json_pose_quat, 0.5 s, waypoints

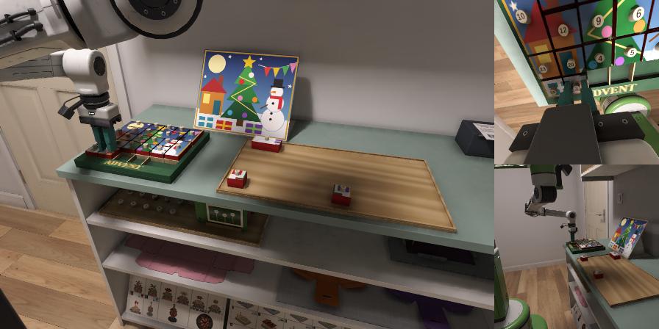R 543 351 56, -1 0 -100, 0 -100 0, 19. Base. Camera -86 -238 467, 82 23 -52, 27 -96 0
{"arm": {"position": [0.543, 0.351, 0.056], "rotation": [0.001, -1.000, 0.002, 0.003], "gripper": 0.019}, "base": [0.000, 0.000, 0.000]}

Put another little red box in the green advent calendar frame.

{"arm": {"position": [0.566, 0.311, 0.086], "rotation": [0.002, -0.989, 0.145, 0.002], "gripper": 0.030}}
